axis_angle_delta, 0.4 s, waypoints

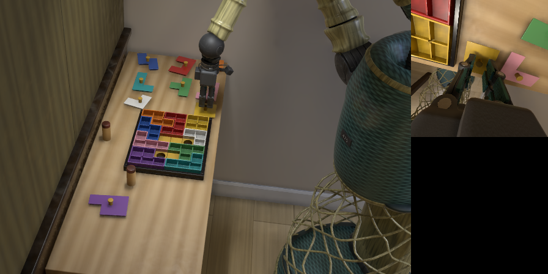R 519 -423 55, 0 0 -100, -39 -92 0, 27. Camera 1086 1117 1291, -27 -71 -65, -95 29 7

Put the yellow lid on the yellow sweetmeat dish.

position: 0.1 0.0 -2.4; rotation: -0.35 0.72 -0.60 0.8
